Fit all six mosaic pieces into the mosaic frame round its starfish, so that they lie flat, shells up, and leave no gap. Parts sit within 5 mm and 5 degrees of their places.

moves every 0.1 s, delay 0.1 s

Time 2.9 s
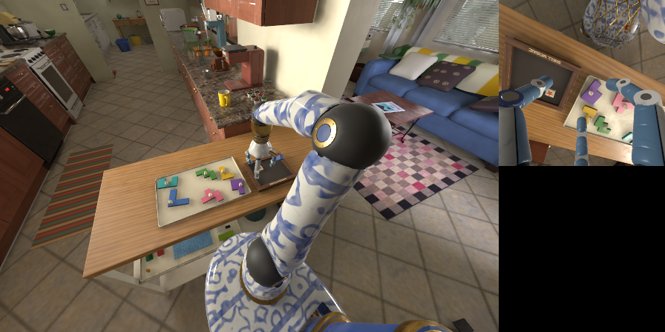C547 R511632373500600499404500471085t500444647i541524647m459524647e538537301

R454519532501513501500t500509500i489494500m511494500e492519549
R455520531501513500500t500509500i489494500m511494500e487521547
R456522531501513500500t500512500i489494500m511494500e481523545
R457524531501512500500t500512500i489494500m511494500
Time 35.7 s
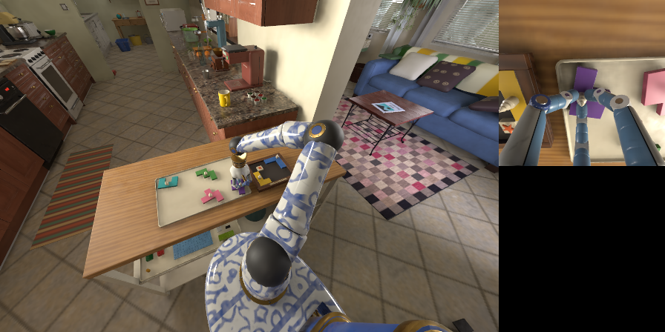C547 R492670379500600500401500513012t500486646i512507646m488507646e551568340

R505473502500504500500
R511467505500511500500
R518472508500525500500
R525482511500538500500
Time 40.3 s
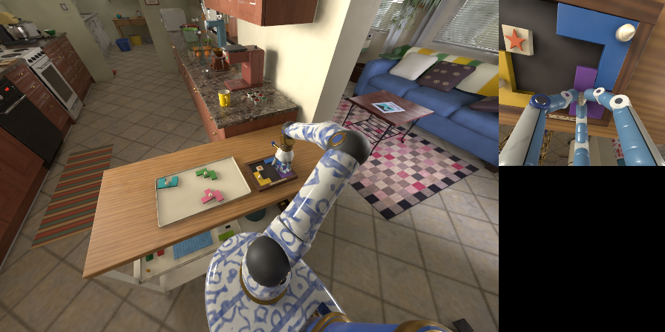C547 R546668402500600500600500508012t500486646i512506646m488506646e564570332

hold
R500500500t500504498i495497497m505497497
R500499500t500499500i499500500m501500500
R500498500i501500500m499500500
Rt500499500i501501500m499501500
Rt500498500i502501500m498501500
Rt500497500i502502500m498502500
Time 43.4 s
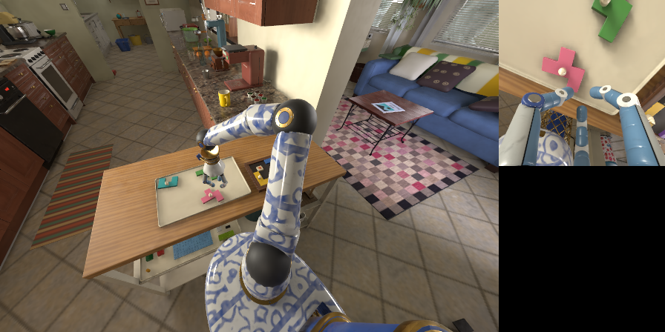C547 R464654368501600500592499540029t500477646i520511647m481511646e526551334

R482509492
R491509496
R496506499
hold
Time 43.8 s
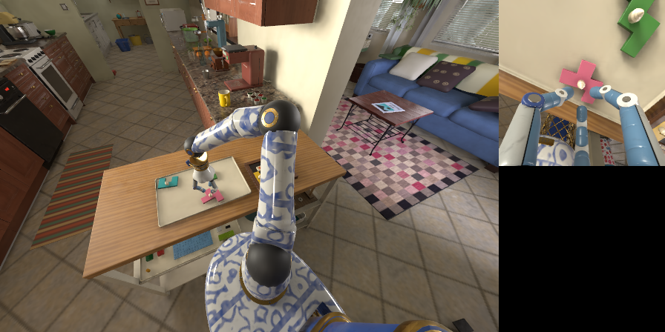C547 R455658364501600500591499542029t500477646i520511647m481511646e520554338

hold
hold
hold
R501506500
R501513500
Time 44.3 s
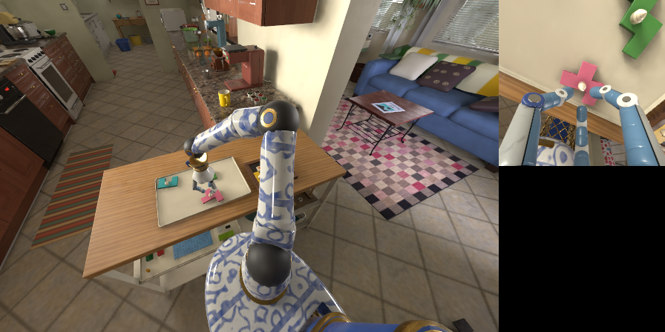C547 R455659364500600500591500542029t500477646i520511647m481511646e519554338

R500516500
R500517500
R501515500
R501512500
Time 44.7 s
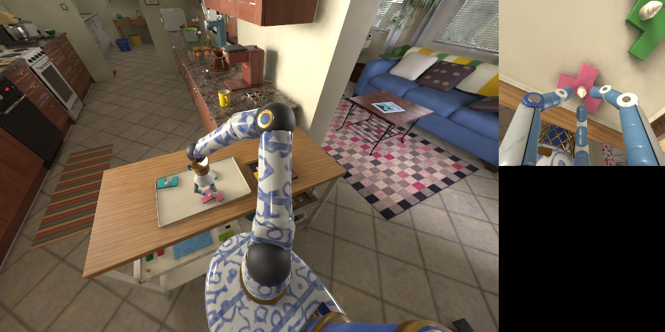C547 R455666364500600500591500542029t500477646i520511647m481511646e518557341

R500509499
R500505500
R500502500
hold
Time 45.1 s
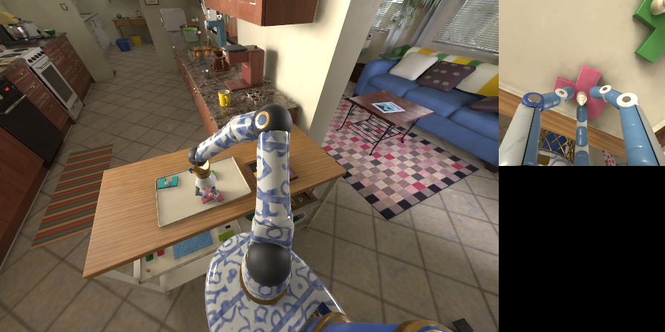C547 R455670364500600500591500542029t500477646i520511647m481511646e517559343

R500500500
hold
Rt500502500i498499500m502499500
Rt500504500i496497500m504498500
hold
Rt500504500i496497500m504498500
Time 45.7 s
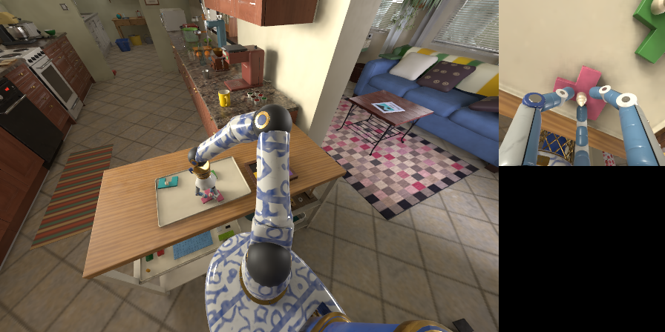C547 R455670364500600500591500542026t500479646i518511647m482511646e517559343

Rt500504500i495498500m504498500
Rt500504500i495498500m504498500
Rt500504500i495498500m504497500
Rt500504500i495497500m504497500
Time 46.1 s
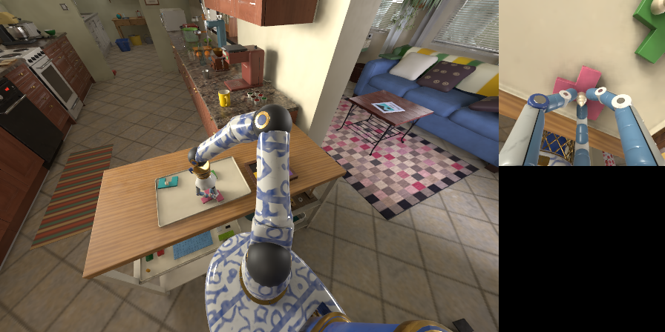C547 R455670364500600500591500542016t500484646i513508647m486508647e517559343

Rt500501499i497498498m502498498
Rt500504498i493496496m507496496
Rt500507496i489494493m511494494
Rt500508496m511494494
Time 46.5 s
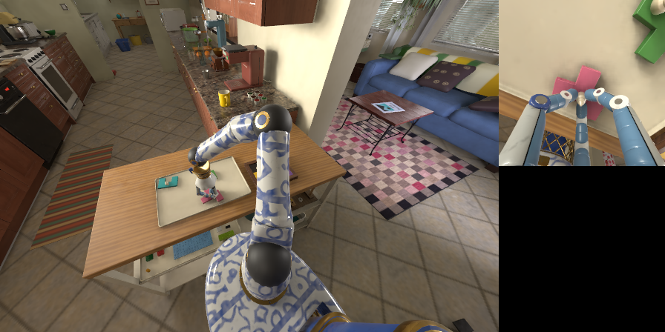C547 R455670364500600500591500542013t500485646i512507647m487507646e517559343

Rt500508496
Ri490494494
hold
hold
R500490500
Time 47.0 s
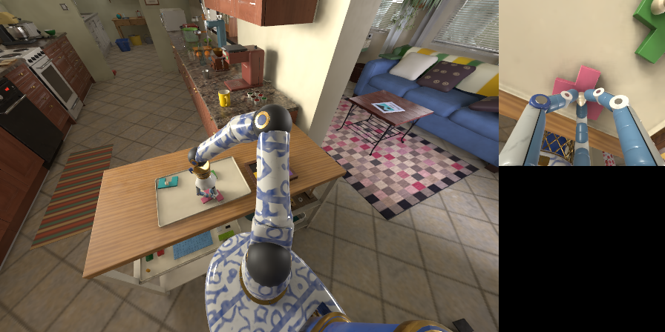C547 R455670364500600500591500542012t500485646i511506646m488507646e517559343

R501479501
R508470504500498500500
R518466509500495500500
R533472517499486500500
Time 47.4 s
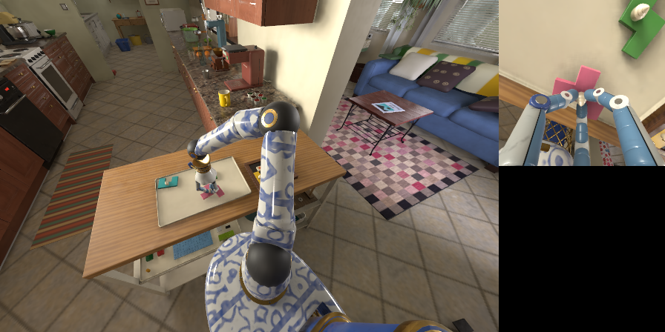C547 R458660365500600500590500544012t500485646i511506646m488507646e520555339

R546482525499477500500
R553491529500473500500
R555497529500472500500e544515498
R555500529500471500500
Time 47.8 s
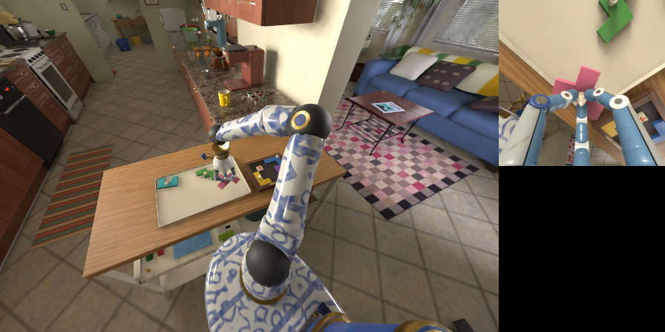C547 R478653376500600500569500572012t500485646i511506646m488507646e536554334

R555500529500471500500
R554500529500471499500
R554501529500471499500
R554501529500471499500
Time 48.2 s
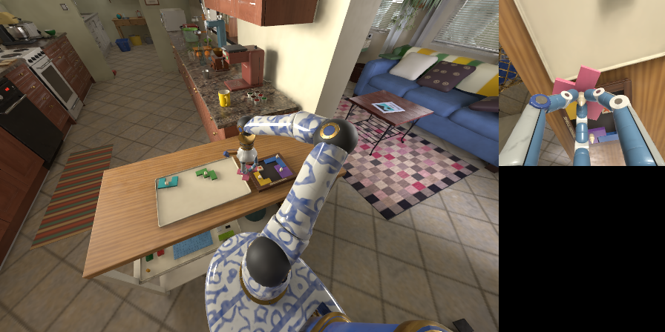C547 R503653389499600500531501595012t500485646i511506646m488507646e554563334

R554502529501472499500
R551505528501473500500
R547509525501476500500
R536516519501484499500
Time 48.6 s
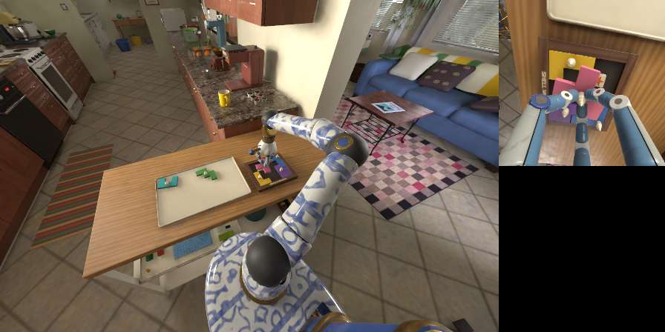C547 R526654402499600500490500599012t500485646i511506646m488507646e565573333

R523521513500491499500
R511520507500496499500
R503516502
R499508500
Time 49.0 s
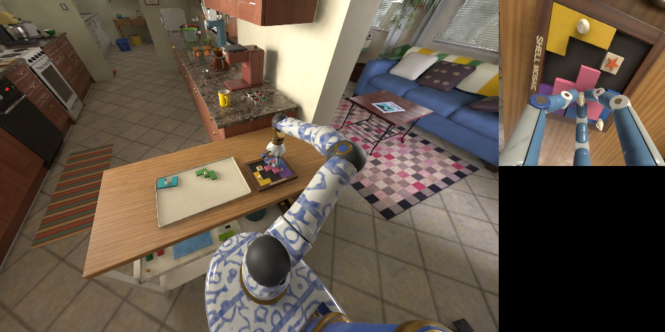C547 R535663406499600499478501597012t500485646i511506646m488507646e569581335

hold
R500500500
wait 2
R499501500501501500500
R499503500
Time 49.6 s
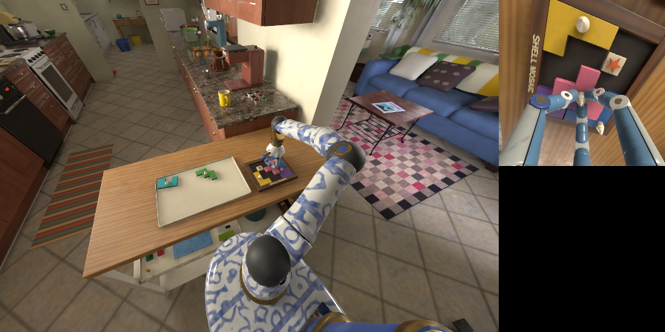C547 R535664406500600500478500597012t500485646i511506646m488507646e569582336

R500503501500501500500
R500502501
R499502500
R500503500
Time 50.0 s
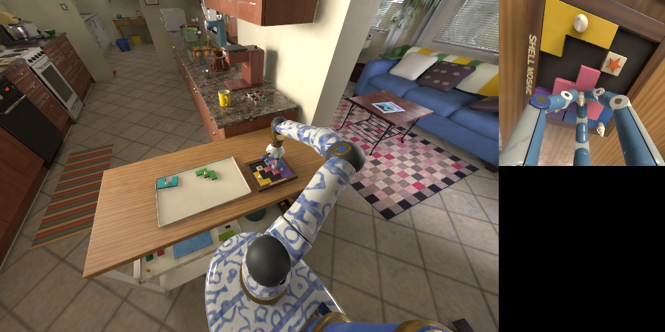C547 R535665407500600500479500598012t500485646i511506646m488507646e569582336

R502504501
R503504502500501500500
R502504501
R500504500
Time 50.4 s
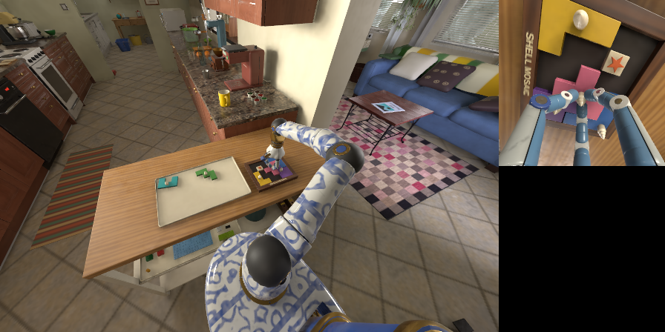C547 R536667407500600500480500598012t500485646i511506646m488507646e569583336

R500503500
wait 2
R500500500t500504498i495498497m505497497
R500499500t500501500i499500500m501500500
Rt500499500i501500500m499500500
Rt500498500i501501500m499501500
Rt500498500i502501500m498501500
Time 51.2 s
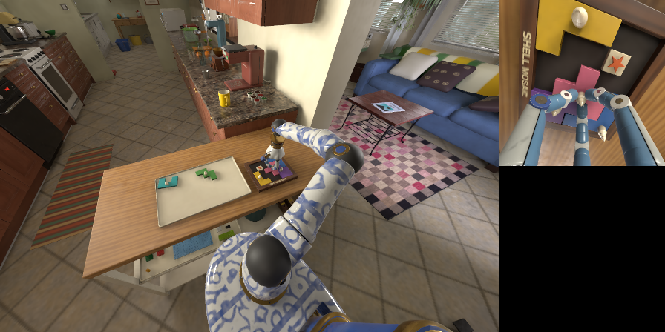C547 R535668407500600500480500598015t500484646i513507647m487508646e569583336

Rt500497500i502501500m498501500
Rt500494500i506504500m494503500
Rt500495500
hold
R500498499
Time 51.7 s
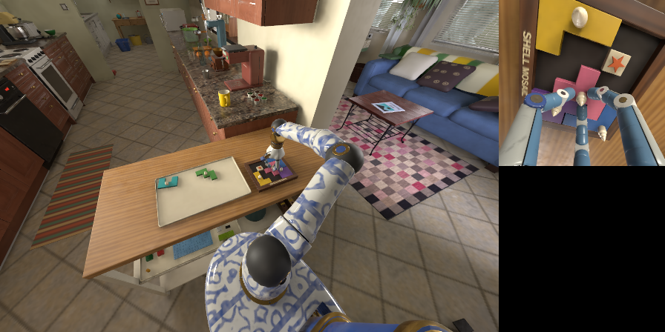C547 R535668407500600500480500598025t500478646i517510647m483510646e569583336

R500490499
R498482500500499500500
R487475499500495500500
R474472498500489500500e491490502
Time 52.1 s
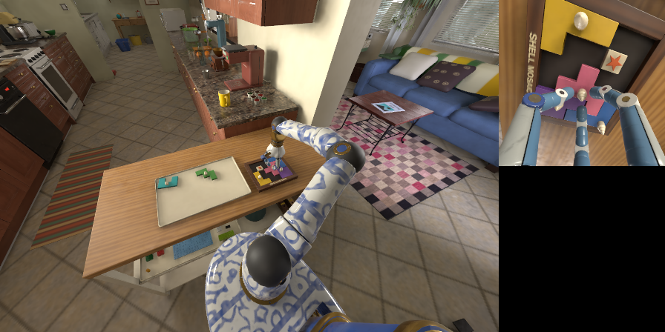C547 R535664407500600500479500598029t500477646i519511647m481511646e569581336

R459478496500478500500e488496509
R448485495500467500500
R443492495500462500500
R442497495500461500500
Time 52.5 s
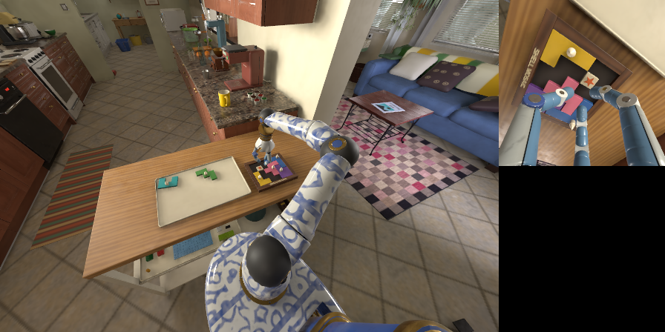C547 R518654405500600501449500586029t500477646i519511647m480511646e563578339

R441500494499460500500
R441500494499460500500
R442499495500461501500
R441500494500461501500
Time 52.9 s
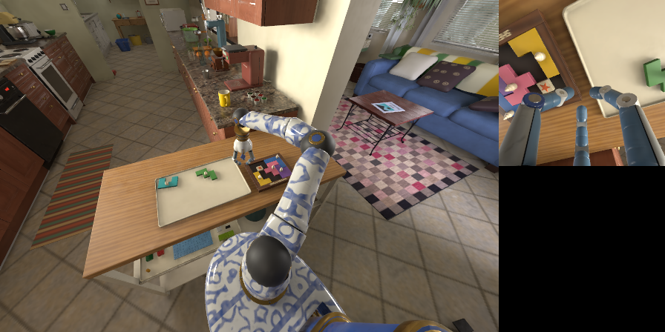C547 R492653403501600500409501540029t500477646i519511647m480511646e551581348

R441500495500461501500
R442501495501461501500
R445502494501462501500
R450504495500466500500
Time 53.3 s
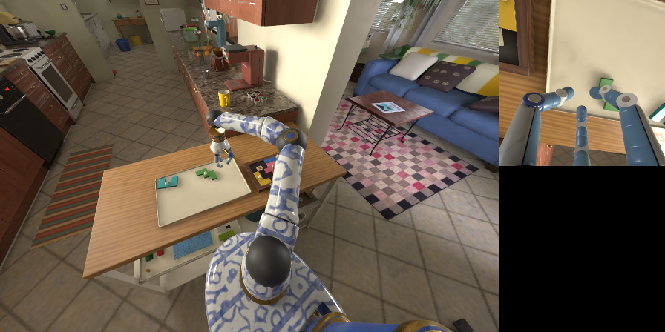C547 R466653400500600500402500480029t500477646i519511647m480511646e534586357

R458507496500474500500e464506507
R467509497501482501500e472502503
R479509498501490501500
R489509499
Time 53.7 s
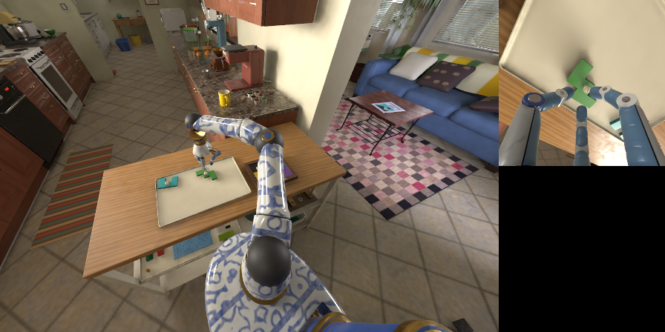C547 R447656399501600500418500442029t500477646i519511647m480511646e518589360

R495506499500499501500
hold
hold
hold
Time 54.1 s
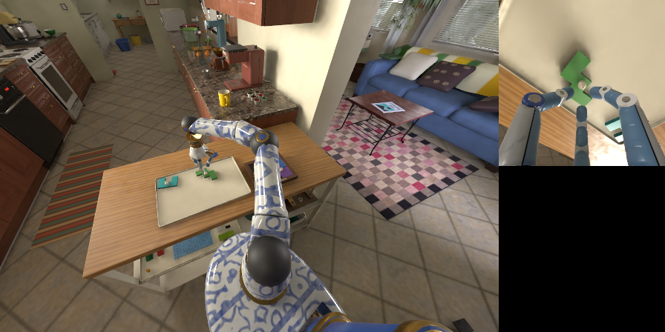C547 R443659398500600500421500439029t500477646i519511647m480511646e515590361

hold
R501506500
R501513499e500499500
R501517499e498496499
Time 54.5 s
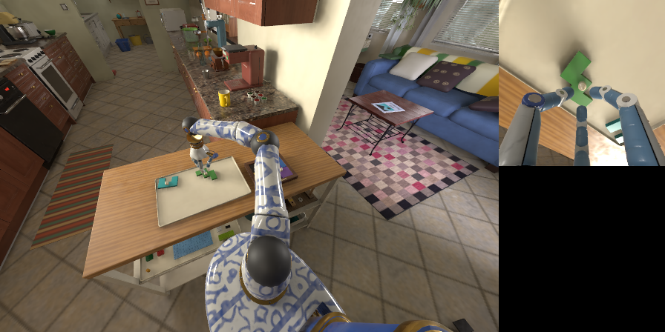C547 R444661398500600500420500439029t500477646i519511647m480511646e515591361

R500516498
R500514499501500500500
R501513500
R501510500500500500500
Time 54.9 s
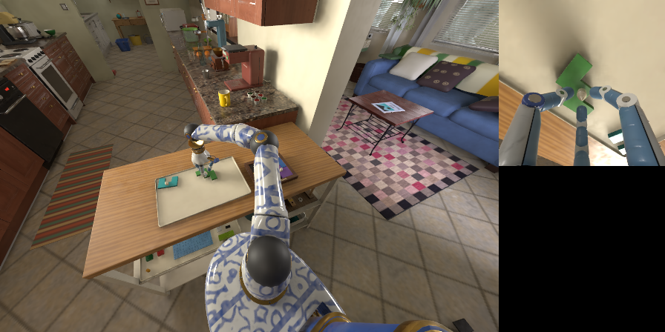C547 R444668398500600500421500439029t500477646i519511647m480511646e515591361

R500505500
R500502500
R500501500
hold
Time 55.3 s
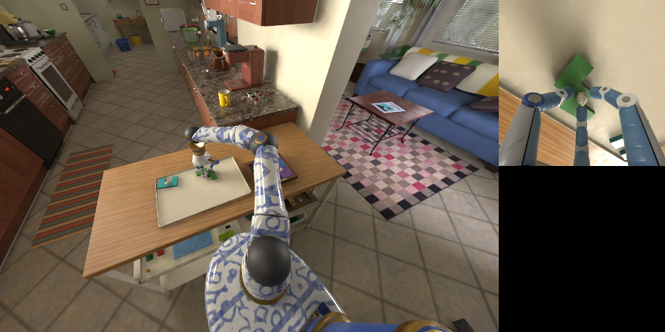C547 R444670398500600500421500439029t500477646i519511647m480511646e515592362

hold
Rt500502500i497498500m502499500
Rt500504500i495497500m504498500
hold
Rt500504500i495497500m504498500
Rt500504500i495497500m504498500
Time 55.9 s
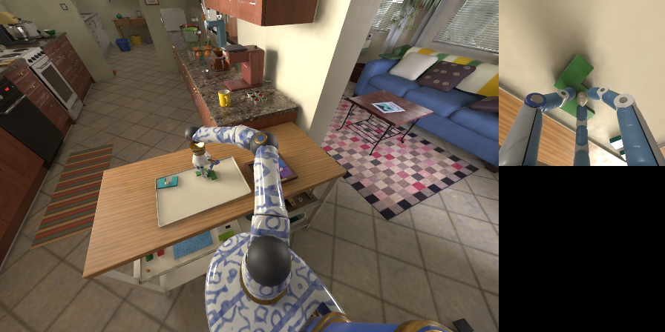C547 R444670398500600500421500439022t500481646i516509647m483510646e515592362

Rt500504500i495497500m504498500
Rt500504500i495497499m504498500
Rt500504500i499499499m501500500
Rt500502499i495497497m504498498
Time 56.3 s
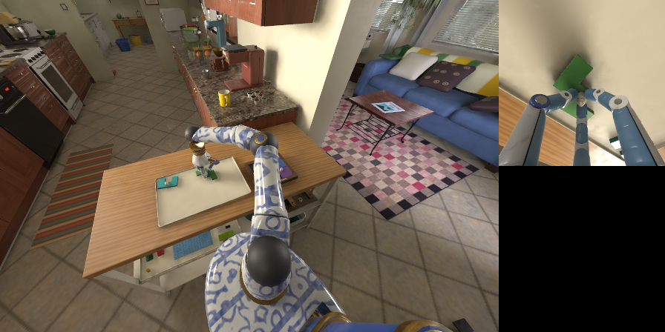C547 R444670398500600500421500439014t500485647i512507647m486508647e515592362

Rt500505497i491495495m508495495
Rt500507496i487493493m512493493
hold
Rt500506497i491495495m509495496
Rt500505497i493496496m507497496
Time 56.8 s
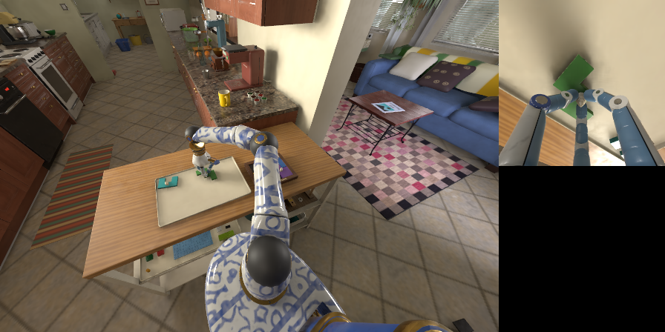C547 R444670398500600500421500439012t500485646i511506646m487507646e515592362

hold
R500498500
R500491500t500505498
R501482500
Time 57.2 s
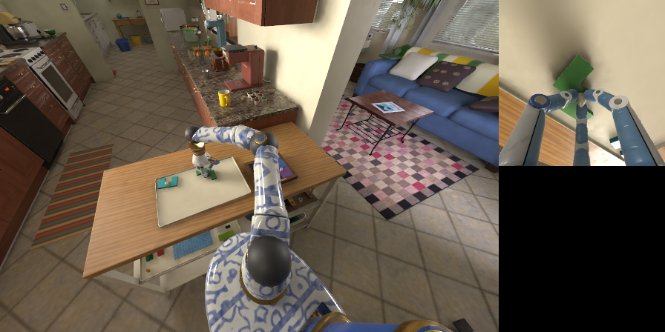C547 R444670398500600500421500439012t500485646i511506646m487507646e515592362

R506473499500502500500
R513467500500508500500
R526471500500522500500
R537480499500535500500t500506498i491495496m508496497
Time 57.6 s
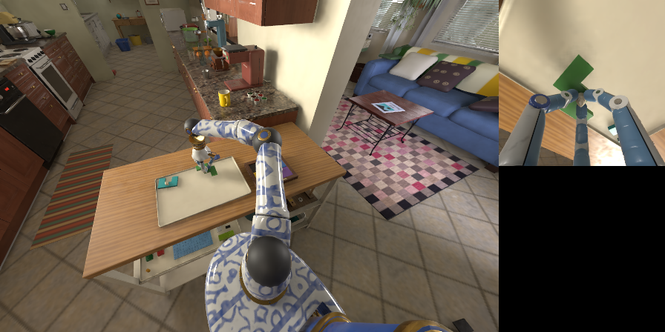C547 R447659398500600501417500444012t500485646i511506646m487507646e518586359

R541488499499542500500t500507497i490495495m510495496
R541494499499545500500t500508496i489494494m511495495
R540497500499546499500
R540498500499545499500
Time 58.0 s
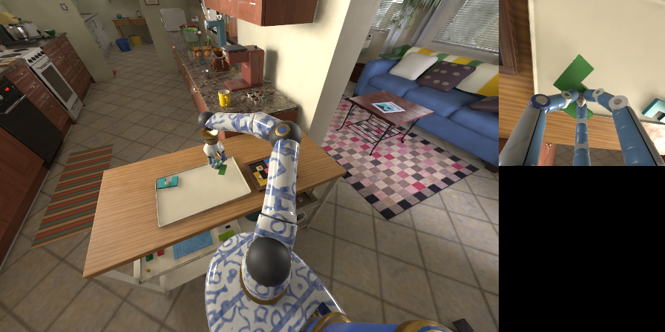C547 R464653397499600501400499501012t500485646i511506647m487507646e531576353

R540499500499545500500
R540500499500545500500
R539500499500544500500
R539500499499544500500
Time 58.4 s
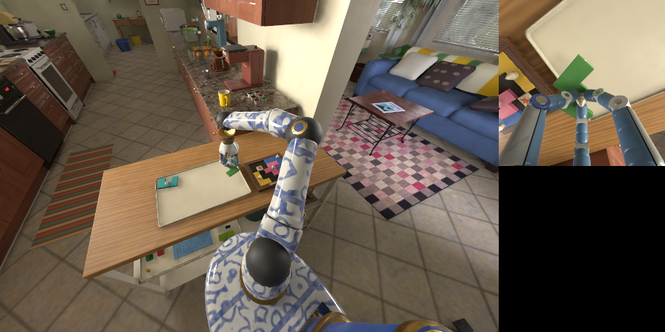C547 R481653397500600501424499565012t500486646i511506647m487507646e541569346

R541499500499545500500
R540499500500544499500
R539500499500544499500
R539500499499545500500
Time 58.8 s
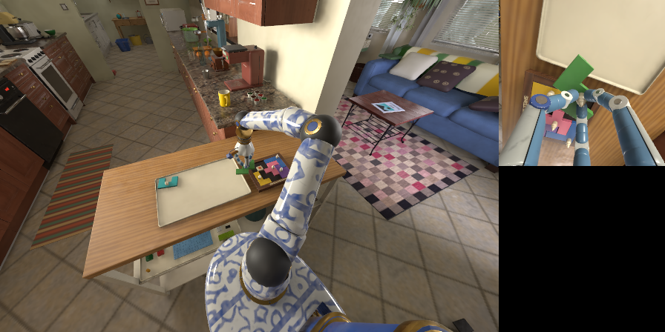C547 R499653397500600501482499598012t500486646i511506647m487507646e547562337

R540501500499545500500
R540503500500544500500
R539505499500543499500
R538509499500539499500
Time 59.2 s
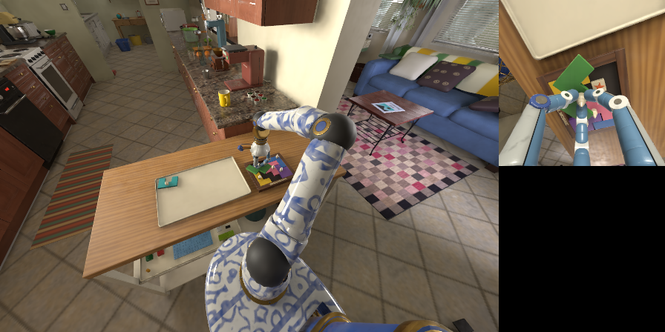C547 R517653397500600500549500587012t500486646i511506647m487507646e550558330

R530515500500527500500
R521519500500514500500
R510518500500505499500t500506497i491495495m509495495
R502514499500501499500t500505498i492495496m508496496
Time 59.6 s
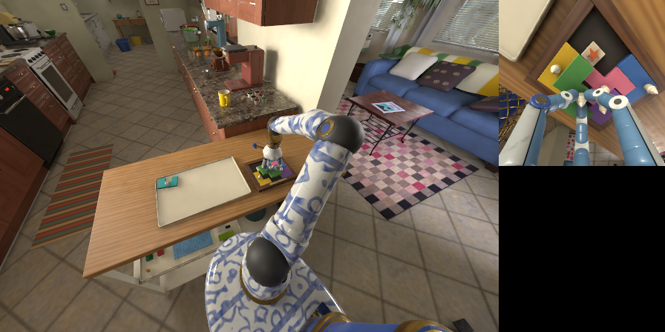C547 R530660397500600500581500559012t500486646i511506647m487507646e553558329

R500507499t500504498i493496496e505505502
Re504503500
R500500500t500505498
hold
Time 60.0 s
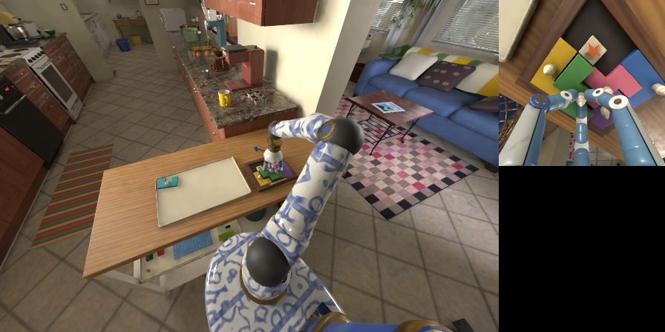C547 R531664397500600500582500558012t500485646i511506647m487507646e555560330

hold
hold
R500502500
R500503501500499501500
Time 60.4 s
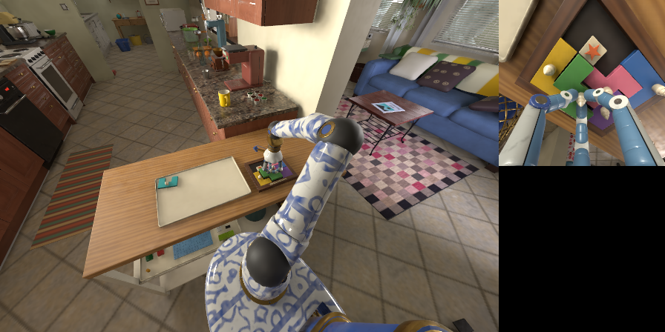C547 R531664397501600500581500558012t500485646i511506646m487507646e555560330

R500503501
R500502500
R500503500
R500504500
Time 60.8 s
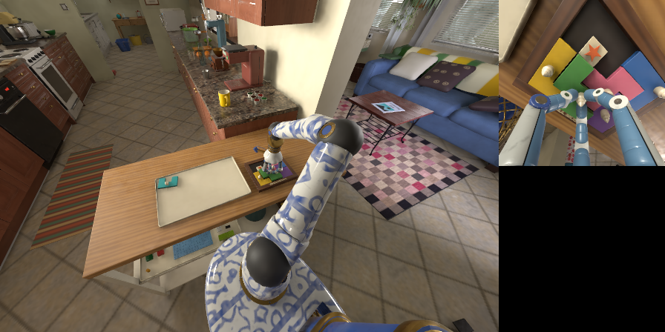C547 R531665397500600500581500559012t500485646i511506646m487507646e555561331

R500504500
R500504500
R500504500
R500505500e504504502
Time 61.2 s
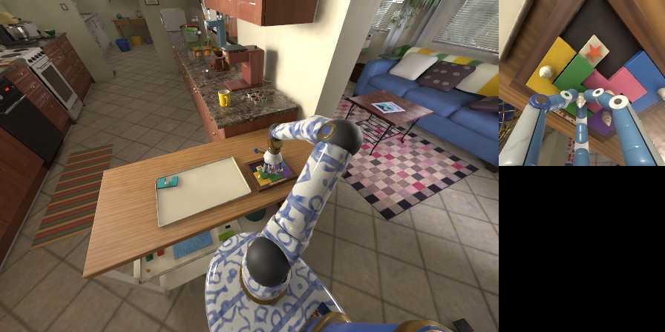C547 R531667397500600500581500559012t500485646i510506646m486507646e556562332

Rt500507497i493496497m510496495e504505502
R500502501i492496496
Rt500508496i491495496m511495495
Rt500507496i492496496m509495495
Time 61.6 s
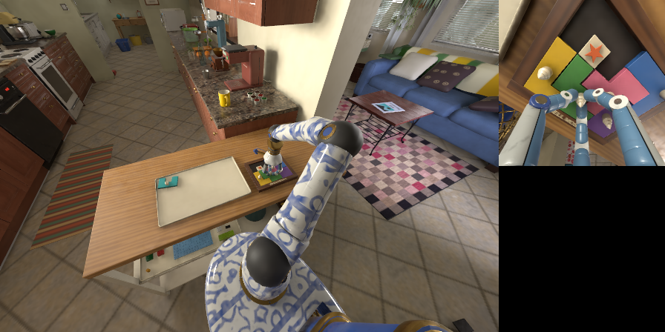C547 R531668397500600500581500559012t500485646i511506646m487507646e557563332

R500500500t500506497i493497497m508496496
Rt500507497i492496496m509495495
Rt500504498i495498498m506497497
Rt500501499i498499499m502499499
R500499500t500499500i501500500m499500500
Rt500499500i501501500m499501500
R500499500t500498500i502501500m499501500
Rt500498500i502501500m498501500
Rt500494500i506504500m495503500
Rt500495500i507504500
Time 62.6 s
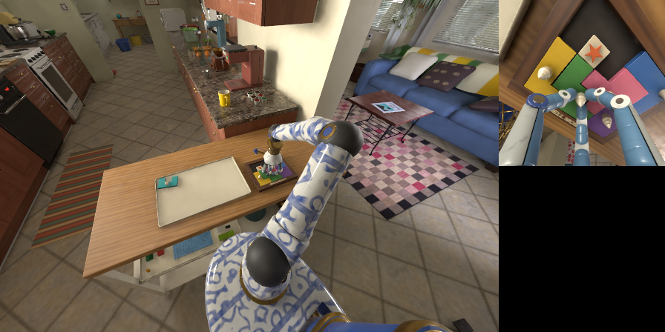C547 R531668397500600500581500559018t500482646i513507647m485509646e557563332

hold
R500498500
R500490500
R497482500i501501500
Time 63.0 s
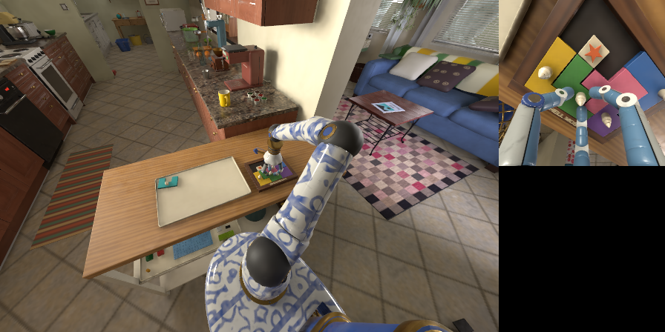C547 R531667397500600500581500559029t500477646i519511647m480511646e557563332

R486475499500498500500
R473471499500497500500
R457477498500494500500
R446486499500491500500
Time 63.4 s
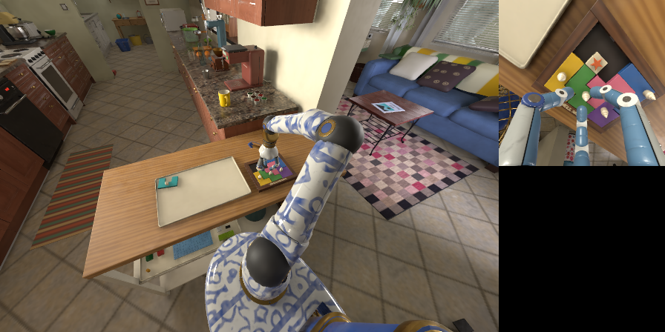C547 R522656397500600501579500562030t500477646i520511647m480511646e553558329

R441493499499490500500t500500501
R439497498500489500500
R440499498500489500500
R440499498500489501500
